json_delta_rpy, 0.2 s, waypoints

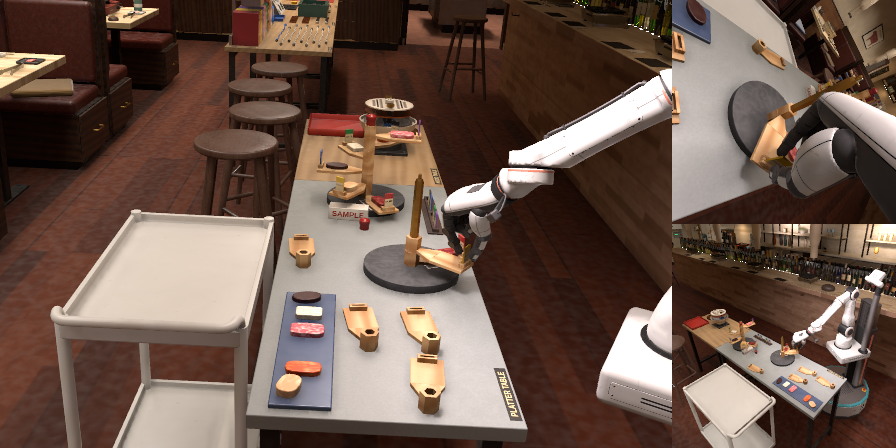R 538 -19 105, 0 -29 -96, 98 -17 5, 4, tips 21 48 176, 22 85 178, 9 61 104, -14 56 91, -30 55 82. Base. Camera 52 1447 789, 45 -80 -39, -86 -51 5

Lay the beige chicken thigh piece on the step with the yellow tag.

{"arm": {"position": {"x": -0.1, "y": 0.0, "z": 0.1}, "thumb": {"thumb_x": 0.0, "thumb_y": -0.5, "thumb_z": 0.0}, "index": {"index_x": -0.2, "index_y": -0.1, "index_z": -0.1}, "middle": {"middle_x": -0.3, "middle_y": 0.9, "middle_z": 0.6}, "ring": {"ring_x": 0.0, "ring_y": 0.4, "ring_z": 2.2}, "little": {"little_x": 1.0, "little_y": 0.0, "little_z": 1.6}}, "base": {"forward": -0.1, "left": 0.0, "turn_left": 0.0}}
